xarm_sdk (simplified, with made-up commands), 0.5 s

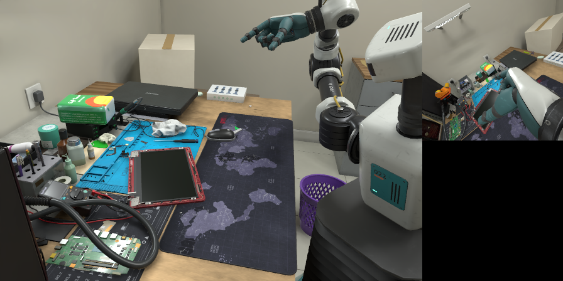R 246 -384 382, 88 0 -48, -1 -100 -3, 71, tips 15 -12 123, 15 105 124, 6 44 76, -10 40 69, -22 38 62. Camera 834 280 560, -49 -73 -47, -84 55 3
arm.set_servo_cartesian([245.5, -384.3, 381.7, -176.4, -61.1, -4.0])
arm.set_gripper_position(629)
arm.move_thumb(15.2, -11.8, 123.1)
arm.move_index(15.4, 104.8, 124.0)
arm.move_middle(5.9, 43.6, 75.5)
arm.move_ring(-10.1, 39.6, 69.0)
arm.move_little(-21.7, 38.2, 61.7)

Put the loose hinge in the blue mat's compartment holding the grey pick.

arm.set_servo_cartesian([291.2, -379.1, 342.6, -173.7, -54.3, -3.5])
arm.set_gripper_position(332)
arm.move_thumb(15.3, 11.6, 113.8)
arm.move_index(15.4, 83.8, 115.7)
arm.move_middle(5.8, 43.3, 75.1)
arm.move_ring(-10.1, 40.4, 65.9)
arm.move_little(-21.3, 38.5, 59.7)
